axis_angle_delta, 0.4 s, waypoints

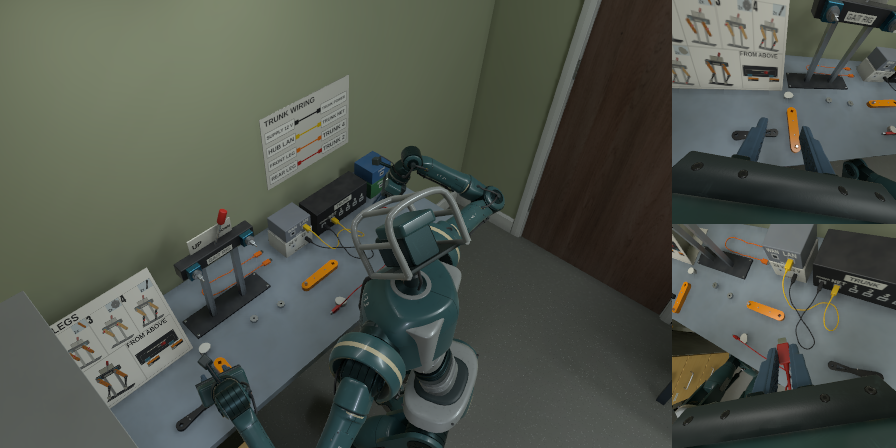R 284 -373 259, 40 29 -87, 33 -93 -16, 16. L 394 364 243, 66 -41 -63, -54 -84 -1, 45. Base. Camera -195 834 1443, 33 -63 -70, -89 -46 -1

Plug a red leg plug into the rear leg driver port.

right position: -3.0 -13.5 -6.6; rotation: -0.14 -0.38 -0.91 17.2; gripper: 0.0
left position: 0.0 0.0 0.0
base: 0.0 0.0 0.0
